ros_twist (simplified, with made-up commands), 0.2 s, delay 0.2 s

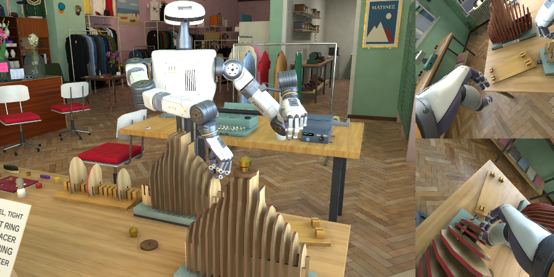R 580 166 191, -11 -32 -94, 24 91 -34, 9, tips 15 36 125, 22 61 125, 4 59 124, -10 40 67, -22 39 60. L 440 440 292, 0 0 -100, -98 -17 0, 23, tips 15 -28 124, 23 -66 126, 6 -66 125, -10 -40 66, -22 -39 60. Base. Camera 1792 227 637, -96 -7 -26, -7 100 -1

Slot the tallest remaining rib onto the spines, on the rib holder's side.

right_twist: {linear: {x: -0.041, y: -0.024, z: 0.144}, angular: {x: 0.00, y: 0.00, z: 0.00}}
right_gripper: {position: 0.010}
right_thumb: {thumb_x: 0.000, thumb_y: -0.008, thumb_z: 0.000}
right_index: {index_x: 0.007, index_y: 0.002, index_z: 0.000}
right_middle: {middle_x: 0.005, middle_y: 0.002, middle_z: 0.003}
right_ring: {ring_x: 0.000, ring_y: 0.000, ring_z: 0.000}
right_little: {little_x: 0.000, little_y: 0.000, little_z: 0.000}
left_twist: {linear: {x: 0.000, y: 0.000, z: 0.000}, angular: {x: 0.00, y: 0.00, z: 0.00}}
left_gripper: {position: 0.023}
left_thumb: {thumb_x: 0.000, thumb_y: 0.000, thumb_z: 0.000}
left_index: {index_x: 0.000, index_y: 0.000, index_z: 0.000}
left_middle: {middle_x: 0.000, middle_y: 0.000, middle_z: 0.000}
left_ring: {ring_x: 0.000, ring_y: 0.000, ring_z: 0.000}
left_little: {little_x: 0.000, little_y: 0.000, little_z: 0.000}
cmd_vel: {linear: {x: 0.000, y: 0.000}, angular: {z: 0.00}}
